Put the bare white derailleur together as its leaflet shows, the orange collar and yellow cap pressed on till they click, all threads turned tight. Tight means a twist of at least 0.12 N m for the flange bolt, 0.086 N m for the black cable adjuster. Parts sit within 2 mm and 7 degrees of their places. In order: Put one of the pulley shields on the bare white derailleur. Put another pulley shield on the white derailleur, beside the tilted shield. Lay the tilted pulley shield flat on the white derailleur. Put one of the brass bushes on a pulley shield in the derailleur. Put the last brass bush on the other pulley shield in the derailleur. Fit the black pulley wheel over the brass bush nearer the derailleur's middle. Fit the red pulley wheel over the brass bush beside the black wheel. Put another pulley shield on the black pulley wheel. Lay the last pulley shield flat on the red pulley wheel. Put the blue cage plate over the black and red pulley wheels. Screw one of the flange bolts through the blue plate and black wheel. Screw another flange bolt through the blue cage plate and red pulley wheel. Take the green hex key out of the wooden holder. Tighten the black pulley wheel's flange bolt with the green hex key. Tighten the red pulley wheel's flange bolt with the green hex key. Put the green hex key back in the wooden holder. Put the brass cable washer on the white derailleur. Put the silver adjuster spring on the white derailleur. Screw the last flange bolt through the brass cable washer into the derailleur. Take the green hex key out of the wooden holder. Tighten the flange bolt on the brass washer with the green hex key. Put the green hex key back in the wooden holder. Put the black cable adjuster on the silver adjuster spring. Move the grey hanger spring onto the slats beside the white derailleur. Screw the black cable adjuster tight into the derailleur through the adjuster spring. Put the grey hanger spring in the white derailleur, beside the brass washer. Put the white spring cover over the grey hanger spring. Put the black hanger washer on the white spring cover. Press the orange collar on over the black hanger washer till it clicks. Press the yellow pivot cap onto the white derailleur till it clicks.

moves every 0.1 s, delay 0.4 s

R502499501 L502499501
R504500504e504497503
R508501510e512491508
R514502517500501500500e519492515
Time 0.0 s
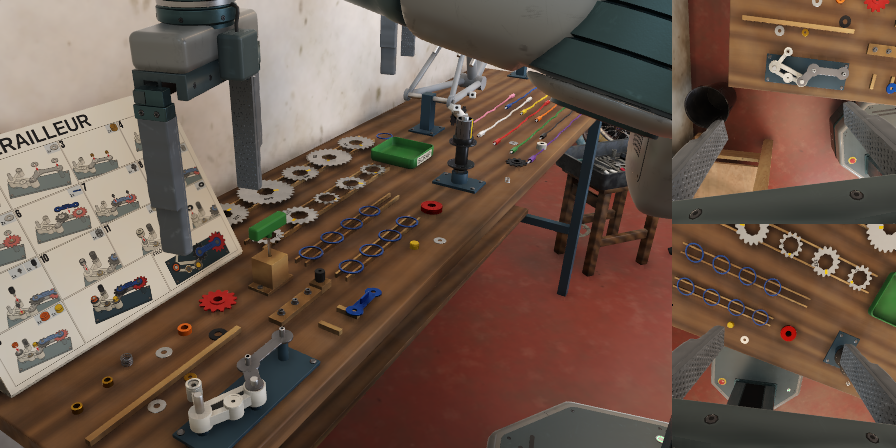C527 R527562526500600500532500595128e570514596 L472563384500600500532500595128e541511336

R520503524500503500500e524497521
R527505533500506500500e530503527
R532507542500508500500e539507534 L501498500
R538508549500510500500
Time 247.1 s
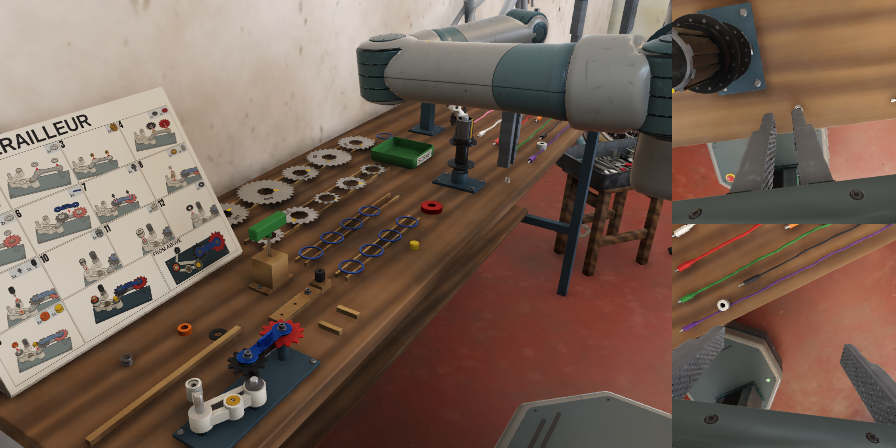C527 R652578624500600500593500537128e728548623 L589622558499600499556501583018e522559505

hold
hold
L500506498
L499511497
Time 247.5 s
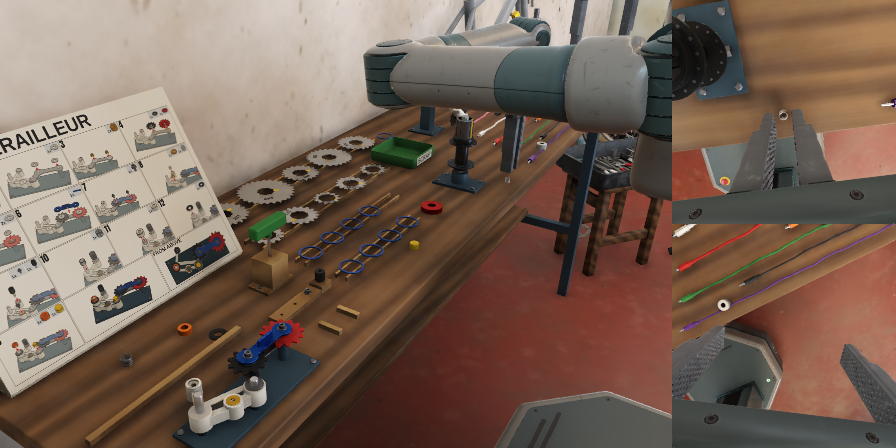C527 R652578624500600500593500537128e728547623 L591625561500600499556501583018e525561508

L499515497
L500513498
L500510499
L500506499
hold
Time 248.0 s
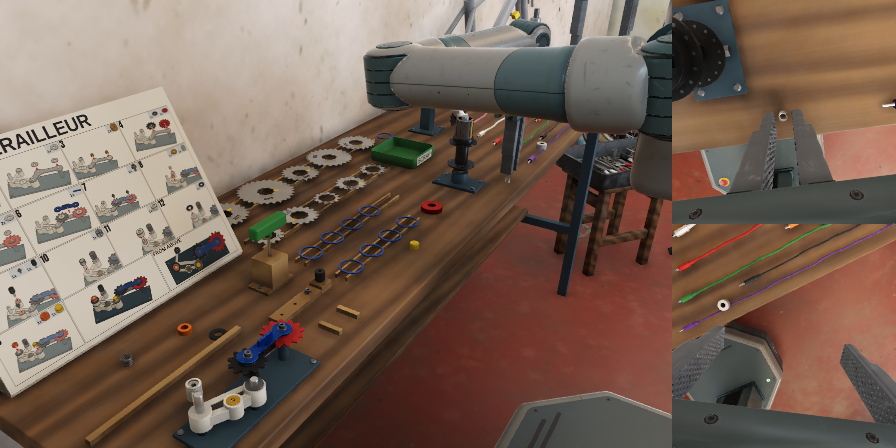C527 R652578624500600500593500537128e728548623 L591628560500600500556501583018e525563507

hold
hold
L500499499501500500491
hold
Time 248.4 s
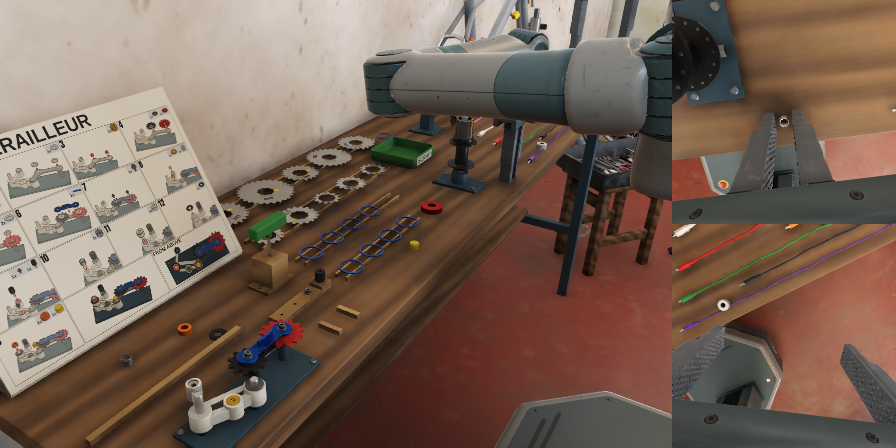C527 R652578624500600500593500537128e728548623 L591631560500600500556501583018e525565507

hold
hold
L501499499500500500497
L501499499500500500506
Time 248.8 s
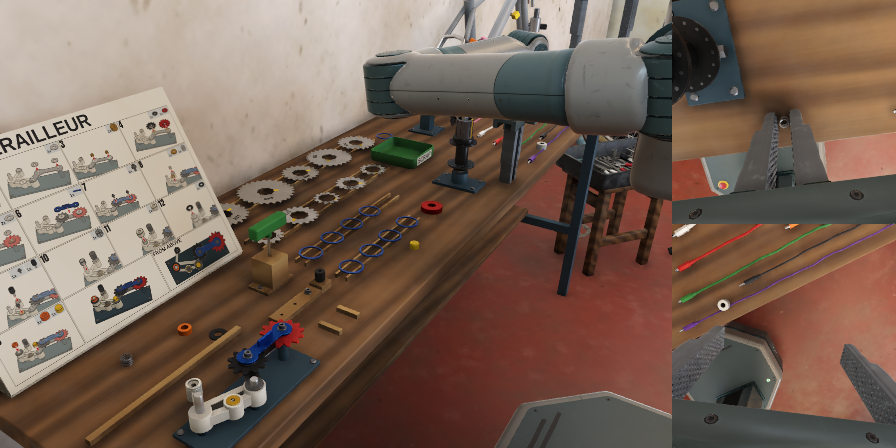C527 R652578624500600500593500537128e728548623 L591631560500600500556500583011e525565507

hold
hold
hold
hold
L500493498
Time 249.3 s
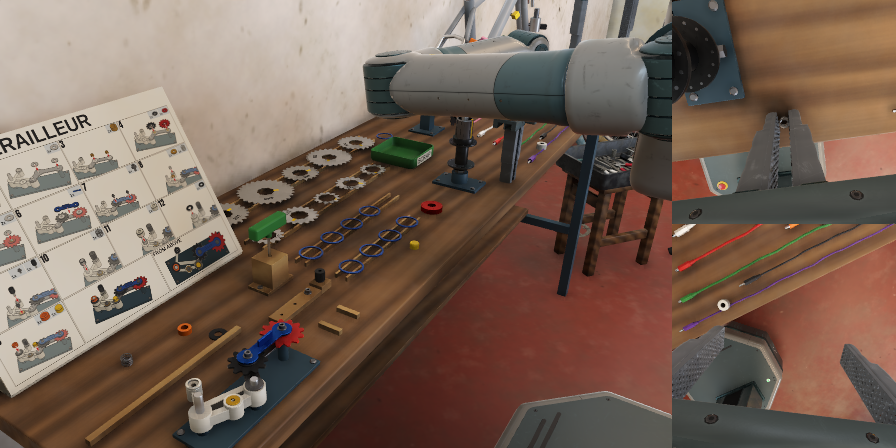C527 R652578624500600500593500537128e728548623 L591631560500600500556500583011e525565507

L499486497
L494479492
L487477484
L477480471
L467485459
L460488450
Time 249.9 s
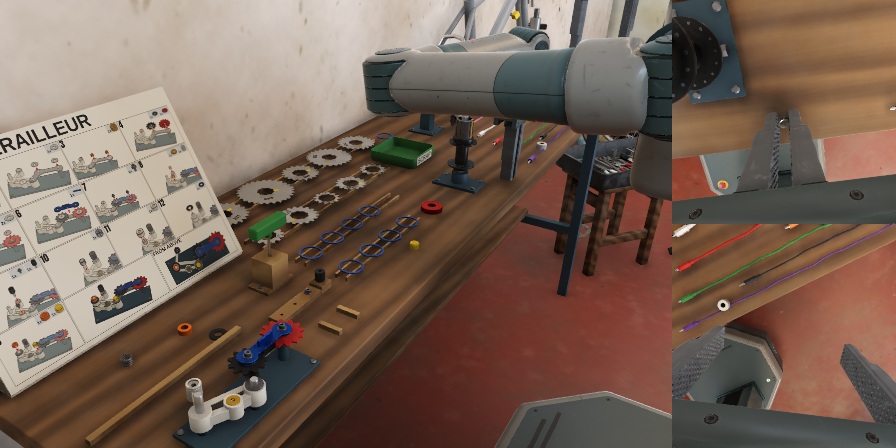C527 R652578624500600500593500537128e728548623 L591629560500600500556500583011e525565507

L456490446
L456491444
L455491444
L455491444
